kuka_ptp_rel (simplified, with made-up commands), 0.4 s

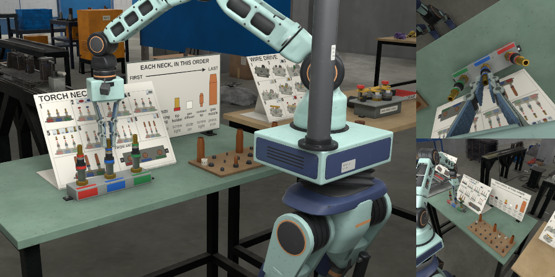R joints -38 49 -6 75 6 56 44, 528 341 153, 0 0 -100, 23 97 0, 13. Torso joints 431. Base. Camera -822 1045 586, 75 -60 -28, -62 -78 0

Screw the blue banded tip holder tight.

PTP_REL {A1 -7.10, A2 1.11, A3 -11.53, A4 -0.02, A5 9.92, A6 0.96, A7 40.18}
GRIP(0.0)
SET_torso({t1 -1.2})
